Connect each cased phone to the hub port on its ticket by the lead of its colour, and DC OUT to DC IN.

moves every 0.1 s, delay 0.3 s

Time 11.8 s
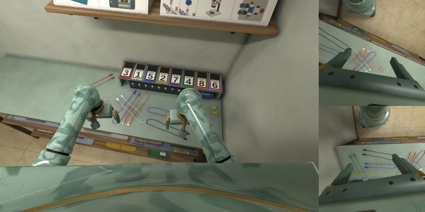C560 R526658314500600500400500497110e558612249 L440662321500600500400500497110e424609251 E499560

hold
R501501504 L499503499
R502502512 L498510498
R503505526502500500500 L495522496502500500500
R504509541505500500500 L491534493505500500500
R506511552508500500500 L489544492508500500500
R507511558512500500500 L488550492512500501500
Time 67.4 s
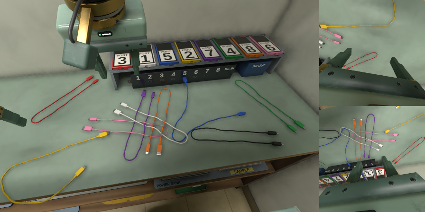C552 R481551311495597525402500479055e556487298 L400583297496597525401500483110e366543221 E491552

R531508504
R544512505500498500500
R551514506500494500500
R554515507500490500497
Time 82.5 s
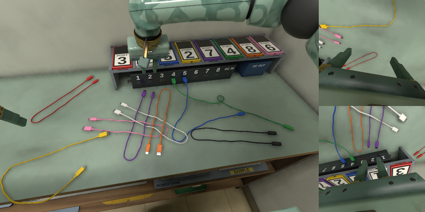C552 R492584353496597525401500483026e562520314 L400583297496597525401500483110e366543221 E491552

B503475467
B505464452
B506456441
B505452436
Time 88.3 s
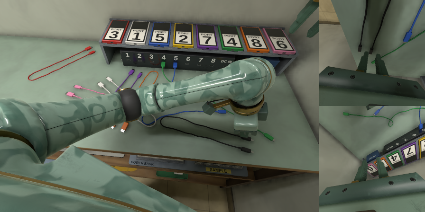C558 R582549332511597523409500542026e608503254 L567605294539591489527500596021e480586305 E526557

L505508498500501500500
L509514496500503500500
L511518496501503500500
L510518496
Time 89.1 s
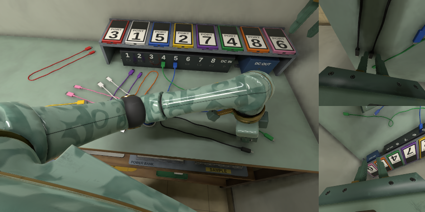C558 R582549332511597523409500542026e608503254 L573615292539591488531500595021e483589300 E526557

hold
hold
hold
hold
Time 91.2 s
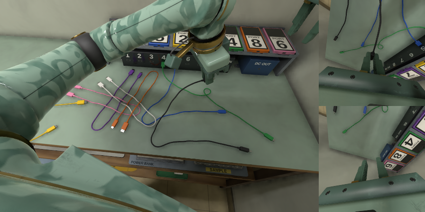C558 R582552331522597513449500586026e600497257 L533577325527596511463500593010e454557330 E526557

L481485517499495501500
L489492510
L495496504
hold
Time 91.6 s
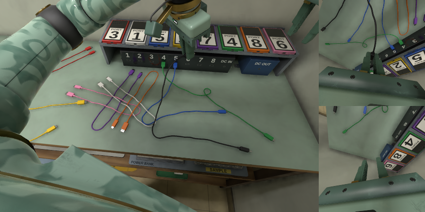C558 R582552331522597513448500586026e600497257 L521568336523597513449500586010e443547332 E526557

hold
hold
hold
hold
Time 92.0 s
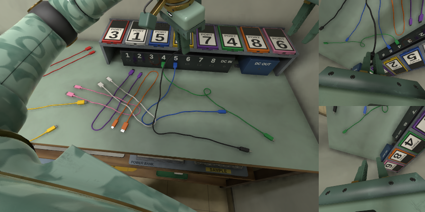C558 R582552331522597513448500586026e599497257 L519567337522597513448500586010e442546332 E526557

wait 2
R500502500 L500502499e496493502
R500510500e503510502 L500510499e489483505
R500519500e506518503 L500518501e486483506
R500524501e507521504 L500523501499500500500e489490506
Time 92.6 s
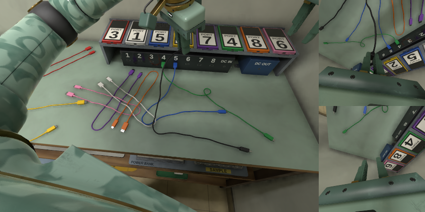C558 R582552331522597513448500586026e599496257 L519567337522597513449500586010e441544332 E526557

R500525501e507521504 L500524500e492497505
R500522499e507518503 L500522499e494499504
R499515498e505513501 L499515498e496498504
R499507497e503510500 L499507498e497497504
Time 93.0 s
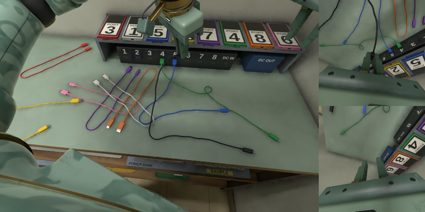C558 R581554328522597513448500586026e601497255 L518569334522597513448500586010e435532331 E526557

R499500498e501504499 L499501498501500500500e498494501
hold
hold
R500501499500500500500
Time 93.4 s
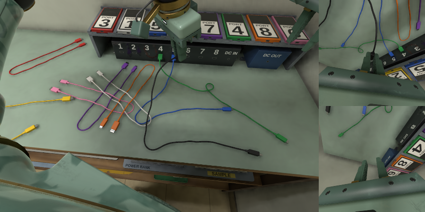C558 R579551324522597513448500586026e601495252 L516566330522597513448500586010e432523329 E526557

hold
hold
hold
R505498500 L506500499
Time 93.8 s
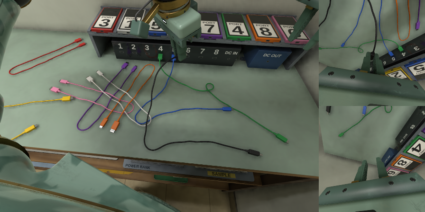C558 R579551324522597513448500586026e601495252 L516566330522597514448500586010e432523329 E526557

R512497502 L514503499500499499500
R524493504 L526506500500495499500
R535489506 L537508500501489498500
R544487508 L544510501502482497500
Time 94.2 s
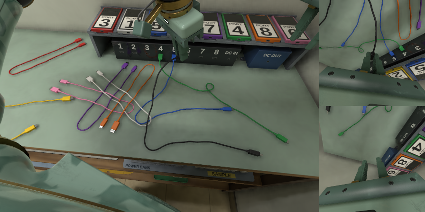C558 R582551325522597513448500586026e602495252 L519567330522596514448500585010e435524330 E526557

R547486509 L546512503503475496500
R544486508 L544513505505470496500
R538488506 L541513506506468496500
R526491504 L538515509506467496500
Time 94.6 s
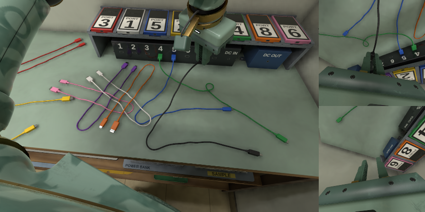C558 R600545329522597513448500586026e605498251 L537572331521595521427500569010e454522330 E526557

R514495503 L536518512505469497500
R506498502 L533522516505475498500
L529525519504481498500
L521524519503488499500
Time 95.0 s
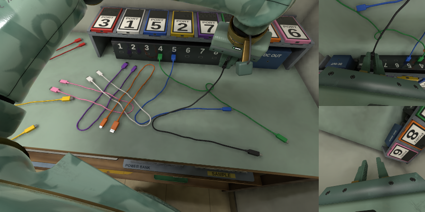C558 R612541331522597513448500586026e605500252 L556581337508592538403500523010e477521324 E526557

L514521518502495499500
L507514513
R499499499 L502507507
L500502503500500500500
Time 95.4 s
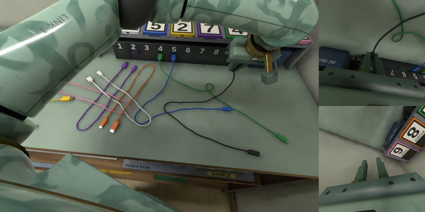C558 R612541331522597513448500586026e605500253 L564590344503591542400500508010e490529318 E526557

hold
hold
hold
L500500502
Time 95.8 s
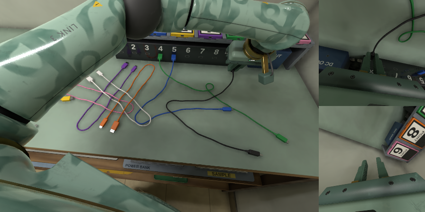C558 R612541331522597513448500586026e605500252 L565592346503591542400500508010e491531317 E526557

L500501506
L500501509
L499501510501501500500
L500501510
L500501511
